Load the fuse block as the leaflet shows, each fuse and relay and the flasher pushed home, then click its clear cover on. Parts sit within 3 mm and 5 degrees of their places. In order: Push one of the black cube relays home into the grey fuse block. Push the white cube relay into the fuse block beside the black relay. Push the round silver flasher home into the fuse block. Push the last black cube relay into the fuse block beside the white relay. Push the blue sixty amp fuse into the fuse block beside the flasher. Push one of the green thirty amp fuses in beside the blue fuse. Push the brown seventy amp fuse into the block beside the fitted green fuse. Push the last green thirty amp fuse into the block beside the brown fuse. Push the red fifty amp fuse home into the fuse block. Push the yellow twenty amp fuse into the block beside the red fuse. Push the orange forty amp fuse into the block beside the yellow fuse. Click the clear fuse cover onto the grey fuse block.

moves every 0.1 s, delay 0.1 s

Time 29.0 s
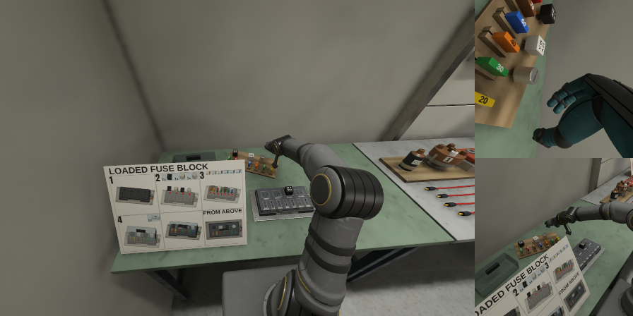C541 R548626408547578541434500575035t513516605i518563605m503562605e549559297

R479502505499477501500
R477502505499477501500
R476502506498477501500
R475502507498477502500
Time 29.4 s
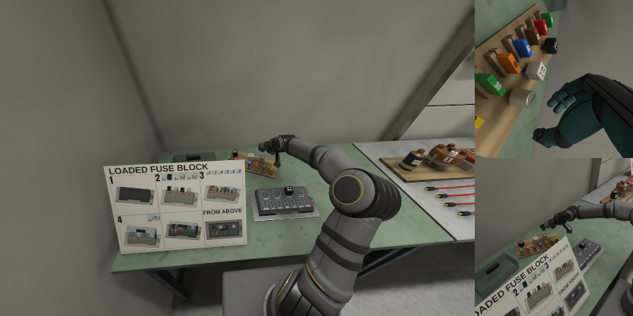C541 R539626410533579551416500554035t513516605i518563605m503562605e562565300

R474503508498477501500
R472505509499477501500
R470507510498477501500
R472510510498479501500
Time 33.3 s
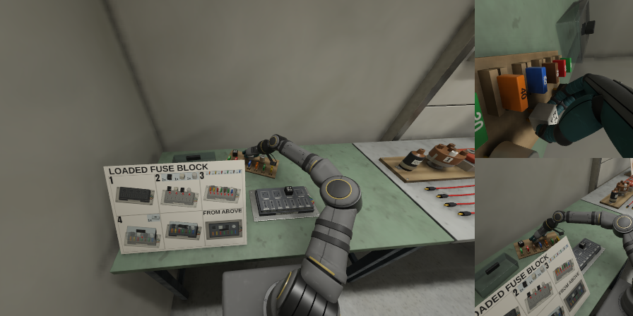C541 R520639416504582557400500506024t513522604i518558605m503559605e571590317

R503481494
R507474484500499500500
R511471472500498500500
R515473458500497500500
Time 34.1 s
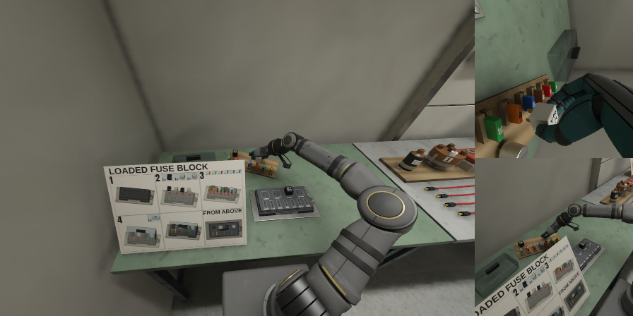C541 R528625394501582558400500502024t513522604i518558605m503558605e581578299

R522494439499495500500
R522498439499495500500
R522501440500495500500
R521505444500496500500
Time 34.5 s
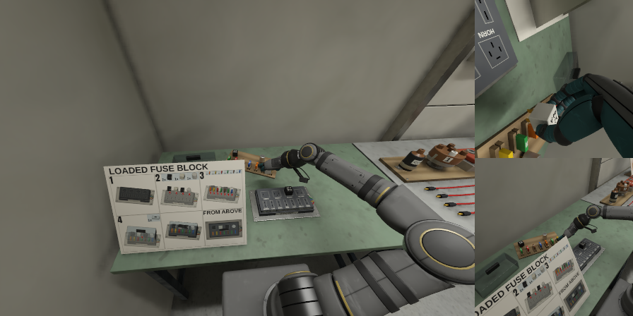C541 R536623373498582558400500497024t513522604i518558605m503558605e588576279

R519508451499496500500
R514512463
R509515476
R505512488
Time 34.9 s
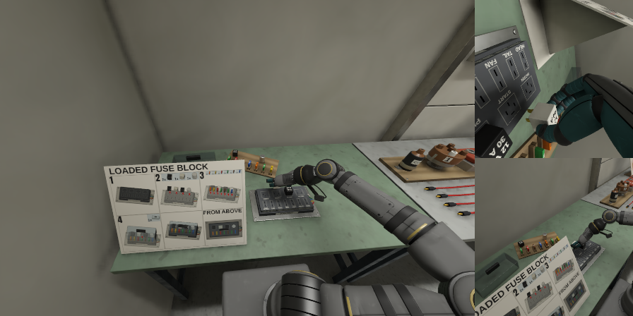C541 R542626356496582558400501493024t513522604i518558605m503558605e593580261

hold
hold
hold
hold
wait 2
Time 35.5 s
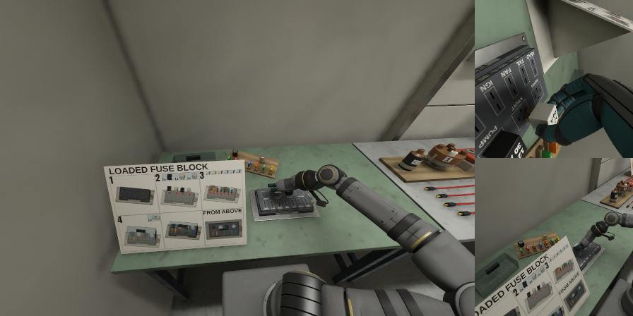C541 R543628354496582557400501492024t513522604i518558605m503558605e593581258

R500501501
hold
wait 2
R500503501500499501500
R501506501500499502500
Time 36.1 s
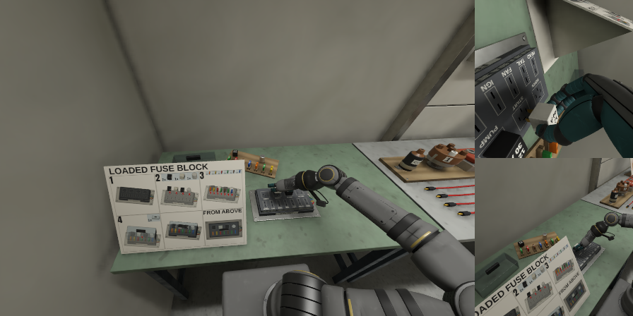C541 R543629354496582557400501492024t513522604i518558605m503558605e593581258

R501507501
R501506500
R500505500
R500505500
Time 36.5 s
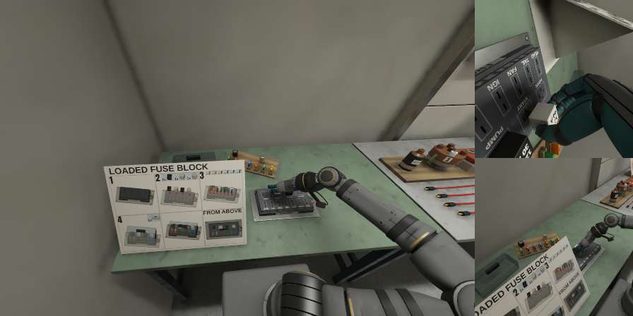C541 R543631354494582557400499492024t513522604i518558605m503558605e594583258

hold
hold
R500501501
hold
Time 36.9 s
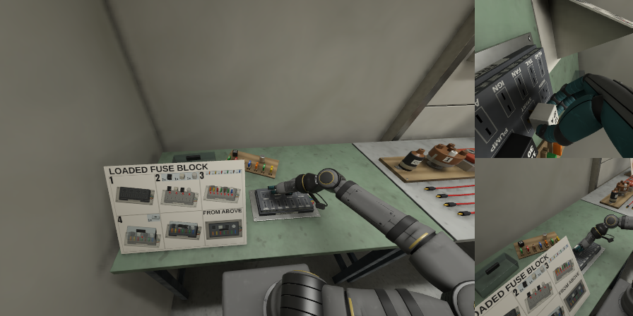C541 R543632354494582557400499492024t512522604i518558605m503558605e595583258

hold
R500502502499500501500t503519494i499487496m500493498
R500503502499501501500t505530487i499479492m501489496
R500505502499501501500t506535484i499477491m501488496
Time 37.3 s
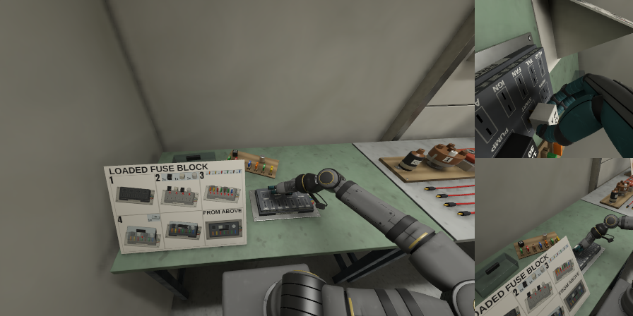C541 R543632354494582557400498492023t512522604i518557605m503558605e595583258

R500507501i499477491m501488496
R500509501
R500510501
R500511502t507534484
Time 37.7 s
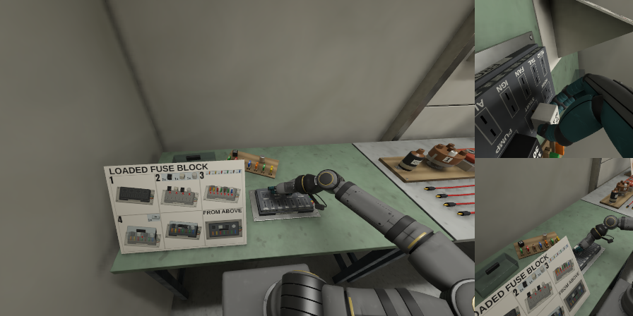C541 R543634355494582557400498493022t511523604i515557605m504558605e595584259

R500511502
R500509502
Rt506534484
R499502503
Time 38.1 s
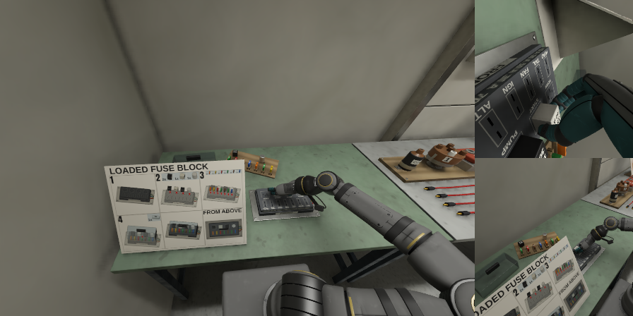C541 R543635355494582557400498492022t510523604i514557605m504558605e595584259

R499496503
R499496503
R500497502
hold
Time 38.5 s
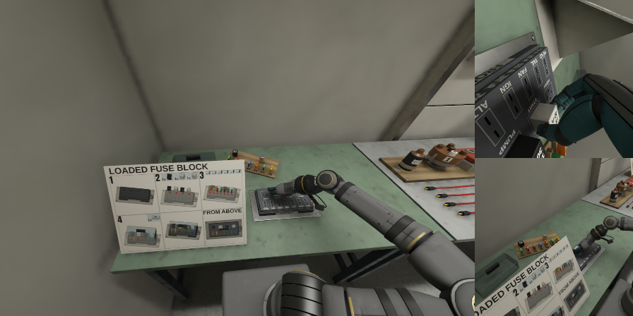C541 R543634354494582556400498492022t512523604i515557605m504558605e595584259

hold
R499498502t503527489i502482494m500491497
R499499502t501510498i501494499m500497499
Rt500499500i499500500m500501500
Ri499501500m500501500
Rt500499500i499502500m500502500
Rt500499500i499502500m500503500
Rt500495500i499505500m500504500
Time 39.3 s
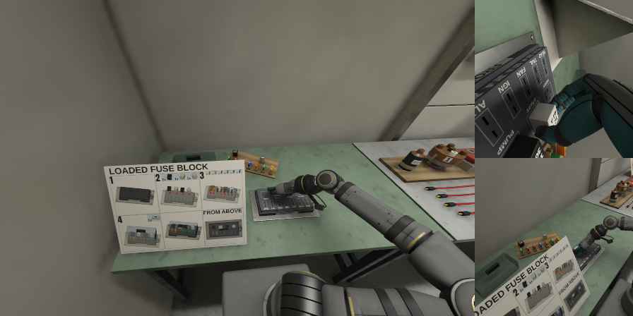C541 R543634354494582556400498492027t512520605i515559605m504559605e595584259

Rt500494500i501504500m500502500
R499496501t500496500i501502500
R500488503i501500500
R499483511t501499500i502500500
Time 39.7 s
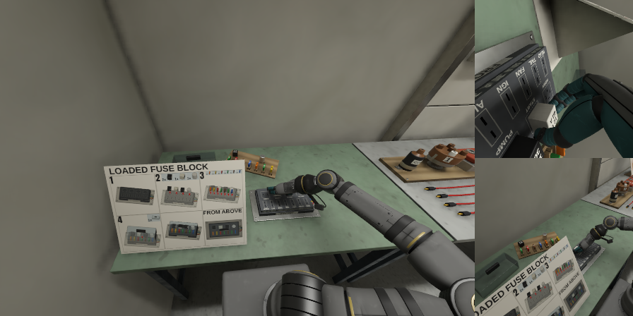C541 R543634355494582556400498492034t512516605i515563605m504563605e595584259

R496483526t501501500m499500500
R494487542
R492492554500499500500
R492495560501499499500
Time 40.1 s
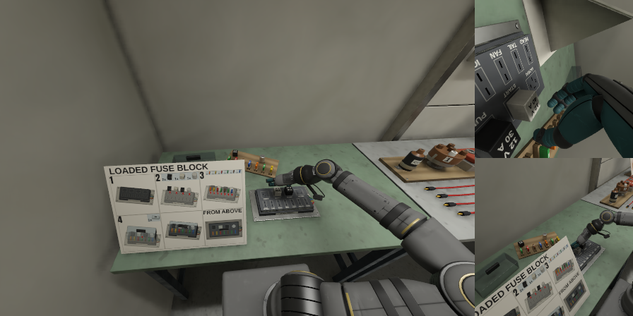C541 R542628362494582556400498492034t513516605i517563605m503562605e594582267

R491497563
R491498563501500499500
R491500563501500499500
R491502562
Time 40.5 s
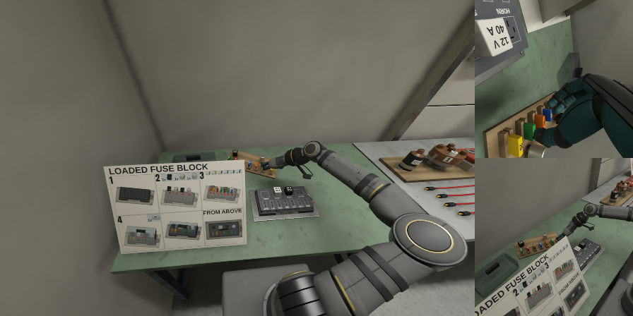C541 R539627384493582556400498491034t513516605i517563605m503562605e590583288

R491504558501500499500
R493506551
R495509541501500499500
R496509528
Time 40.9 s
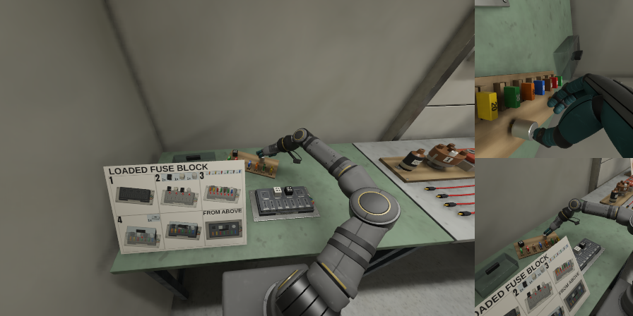C541 R536628405494582556400499490034t513516605i517563605m503562605e581588307

R498506515
hold
hold
hold
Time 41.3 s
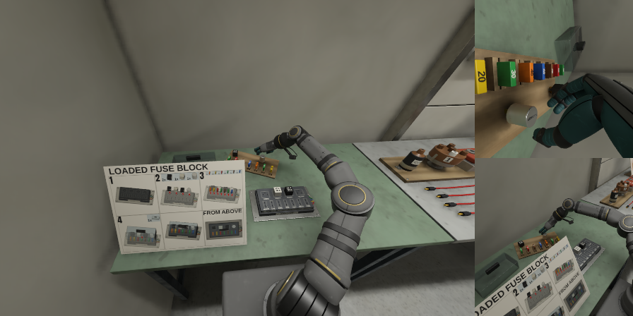C541 R535630412494582557400500490034t513516605i517563605m503562605e577592314

hold
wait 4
R500509499t500496500i500504500m500505500
R500517499
R501523499t500496500
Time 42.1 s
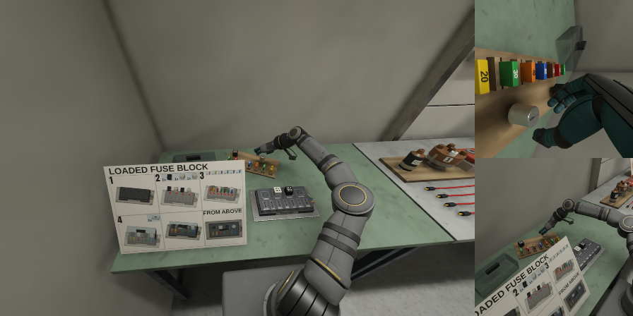C541 R535632412494582557400500490038t513514605i517565605m503565605e577592313

R501521500
R500514500
hold
R500502500
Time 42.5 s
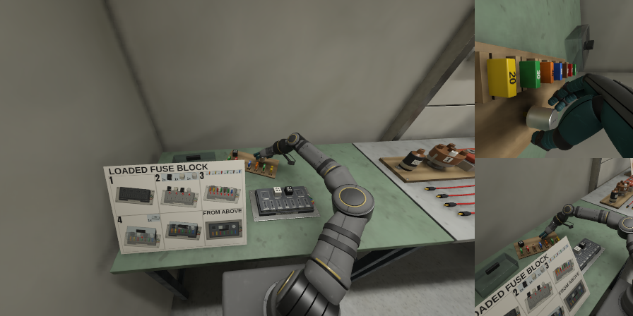C541 R535638412494582557400500490043t513512605i517566605m503567605e578595313

hold
hold
Rt500504500i500497500m500497500
Rt500506500i500495500m500495500
Rt500506500m500495500
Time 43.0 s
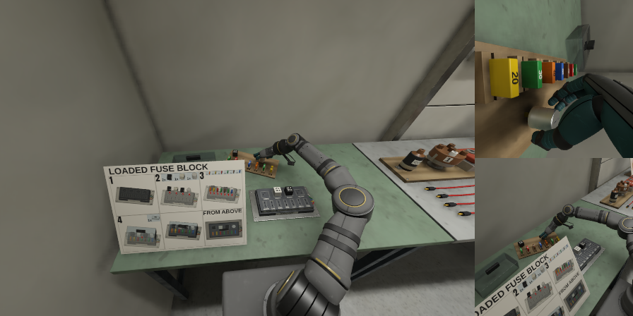C541 R535639412494582557400500490040t513513605i517565605m503566605e579595313

Rt500505500i500495500m500495500
Rt500504500i500496500m500495500
Rt500504500i500496500m500495500
Rt500504500i500496500m500495500
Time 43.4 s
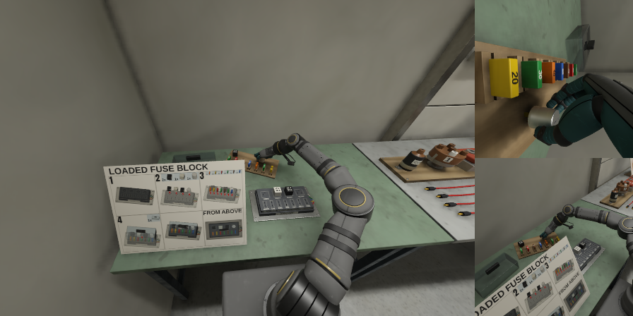C541 R535638412494582557400500490028t513519605i517559605m503559605e579595313

Rt500500499i500496500m500495500
Rt500503499i500499499m500499499
Rt500508498i500497499m501499499
Rt501513498i500496499m501499499
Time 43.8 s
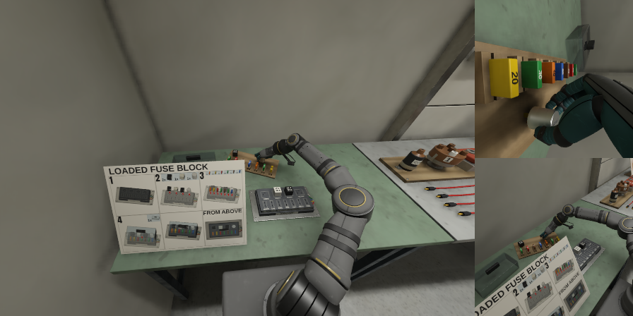C541 R535638412494582557400500490026t513519604i517557605m503557605e579595313

Ri500495499m500497499
R500498500i500494499m500496499
R501490498i500493499m500495499
R503481495500499500500
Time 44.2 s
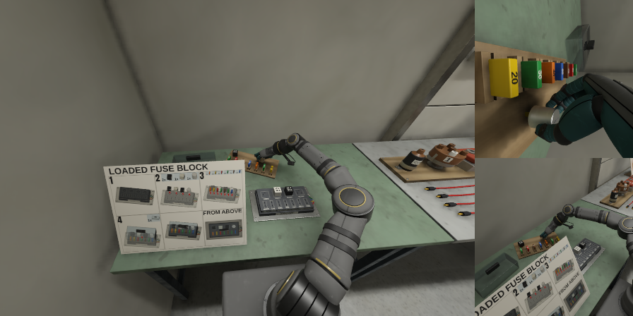C541 R535638412494582557400500490024t513522605i518558605m503558605e579595313

R509474485500496500500
R515471475499493500500
R523474463498490499500
R528477455498488499500
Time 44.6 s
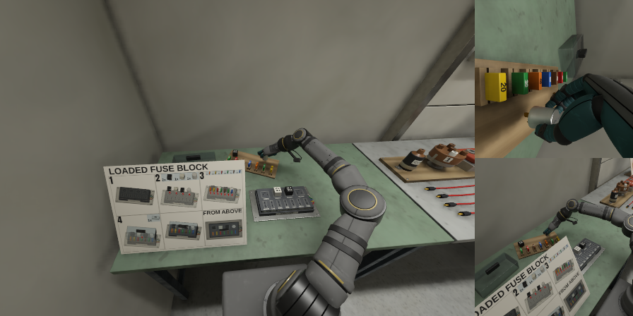C541 R539629406491582556401500485024t513521605i518557605m503558606e581591310

R532482449497486499500e524495466
R533486446497485500500
R533491446497485500500
R533494445497485500500
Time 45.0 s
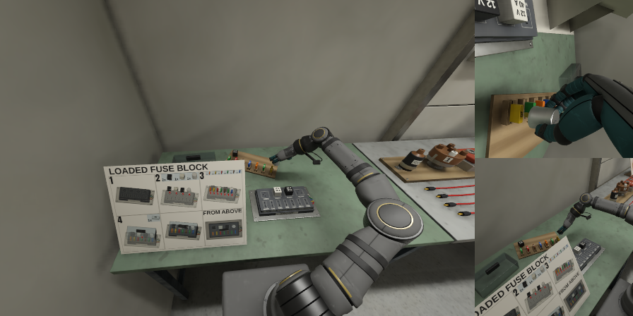C541 R549623387483584552405500469024t513521605i518557605m503557606e589588298

R533498445497485499500
R533501446497485499500
R531504450497486499500
R527508456497488499500
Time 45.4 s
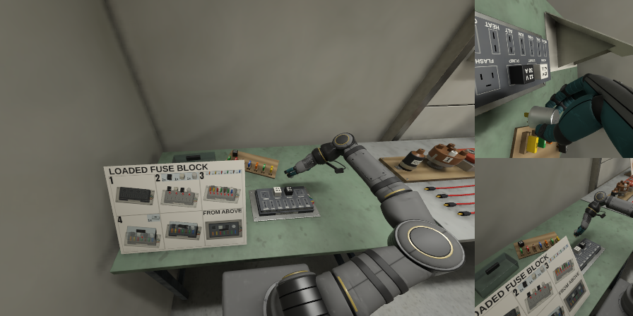C541 R561623368475585546412500453024t513521605i518557605m503557606e595588285

R520513467498491499500
R513516478498494499500
R507512489
R503506496499498500500
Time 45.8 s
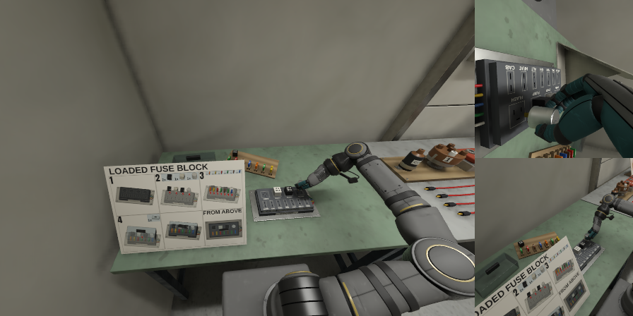C541 R568627356472586542417500444024t513521605i518557605m503557606e598590276

hold
hold
hold
hold
R500503501501501500500
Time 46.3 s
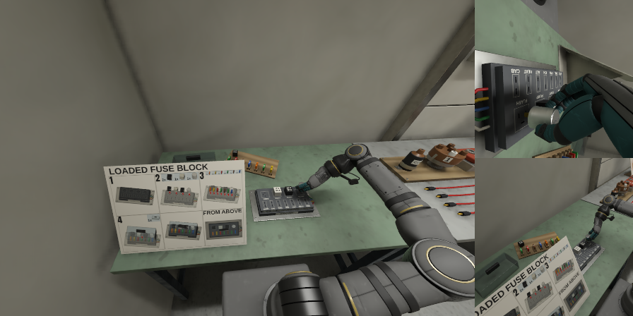C541 R568628356471587541418500443024t513521605i518557605m503557606e598591276

R500506502503501500500
R500507501
R499506501
R499505500
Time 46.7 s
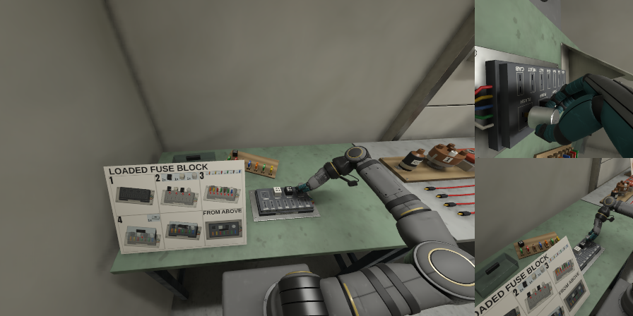C541 R568630356472585543417501444024t513521605i518557605m503557606e598591275

R500505501
hold
hold
hold
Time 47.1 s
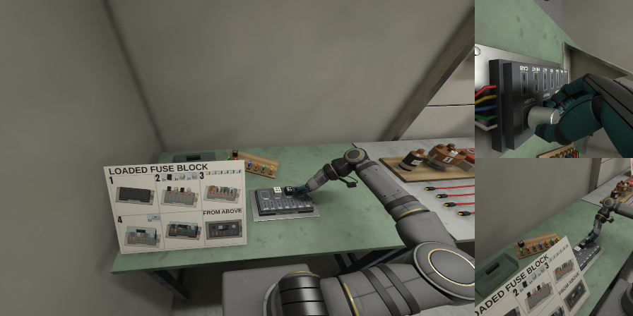C541 R568631356471585544417501444024t513521605i518557605m503557606e599592275

R500500500t502514496i499491497m500495498
R500501500500501500500t503525491i499484494m500491496
R500503500t504535484i499477491m501487495
R500505501
R499507501t504535483i499476490m501487495
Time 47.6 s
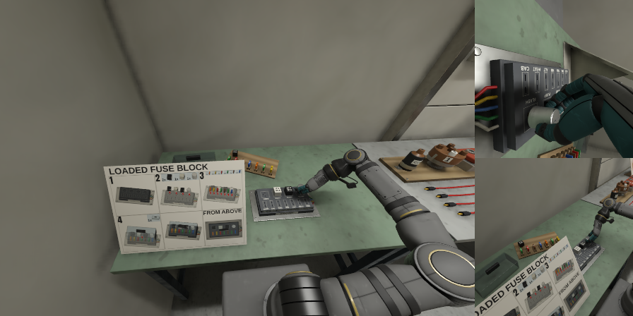C541 R568632356472585544417501445022t514522604i517557605m504557605e599592275

R499508501
R500508500
R499509501
hold
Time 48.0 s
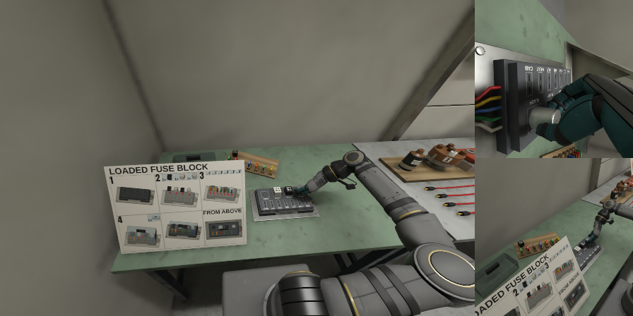C541 R568634356472585544417501444022t512523604i516557605m503557605e599593275

hold
R499501501
R500495501
R500495501
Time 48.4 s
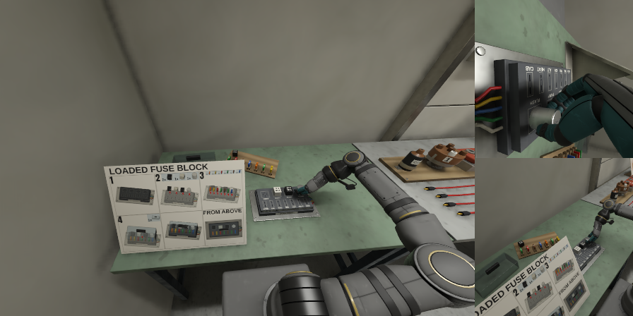C541 R568634356472585544417501445022t512522604i515556605m503556605e599593275

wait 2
R499497500t502528489i501482494m500490496
R499498500t500510498i500494499m500496499
Rt500499500i499500500m500501500
Rt500499500i499501500
Rt500499500i499502500m500502500
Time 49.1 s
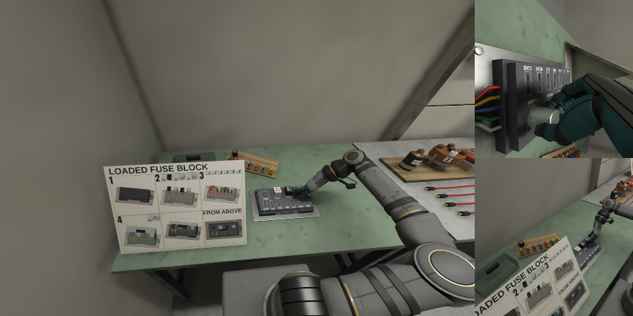C541 R568633356472585544417501444024t514521605i517557605m503557605e599592275

Rt499499500i500502500m500503500
Rt499494500i500506500m500506500
Rt499494499i501505500m500504500
R499496501t499497500i501503500
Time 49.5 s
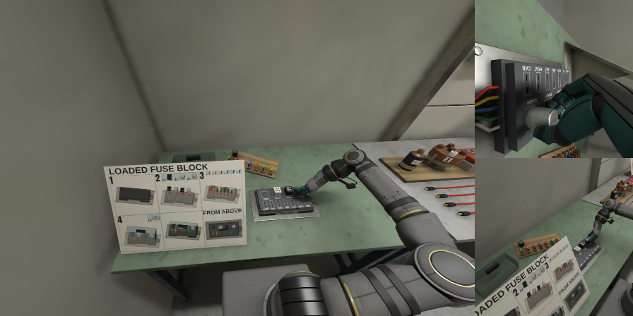C541 R568633356472585544417501444030t513518605i516561605m504561605e599592275

R497487503i501500500
R489483510500502500500t500501500
R478485521501505501500
R467491532501509501500i501500500
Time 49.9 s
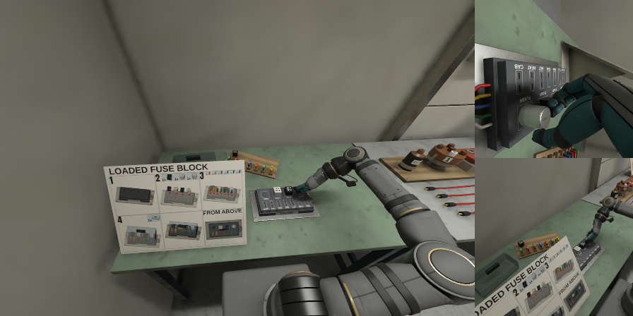C541 R567629357472585544417501445036t513515605i517563605m504563605e598591276

R459494540501511501500
R454496543501512501500
R452498545502512501500
R451499546502513501500
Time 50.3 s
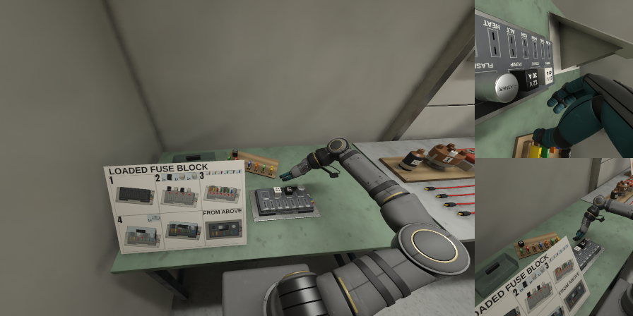C541 R554627370477585548411501455035t513515604i518563605m504563605e595588285

R452500546502513501500
R451500546502513501500
R452500546502512501500
R452501546502513501500
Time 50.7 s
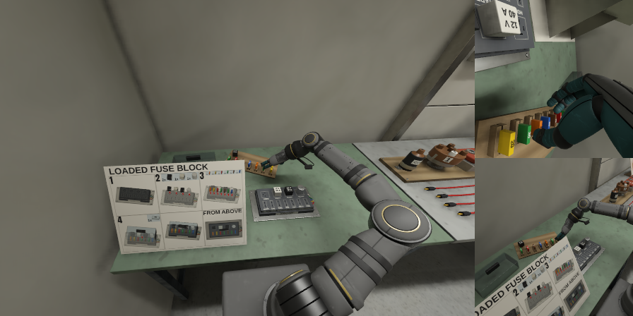C541 R537626387484584552405500469035t513515604i518563605m504563605e588586297

R452502546503513500500
R452503546503513500500
R451503546503512500500
R453504544502512501500
